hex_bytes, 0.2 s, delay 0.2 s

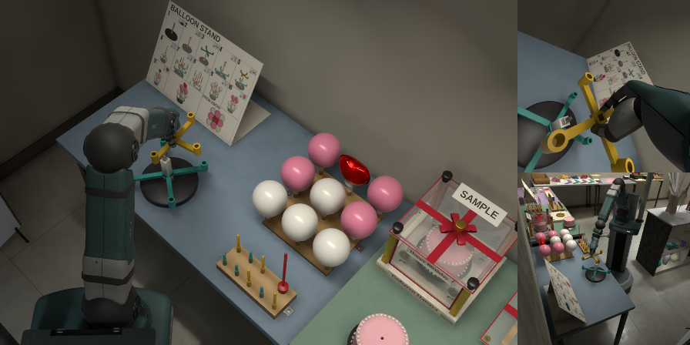R -232 1380 1099, 9 100 1, 1 -1 100, 15, tips 15 27 124, 16 69 125, 7 45 63. Base. Camera 1597, 1 82 58, 100 -1 0

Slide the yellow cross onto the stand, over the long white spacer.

8707EE8C27F07F27D1FFF800800800800800800800800800800800800
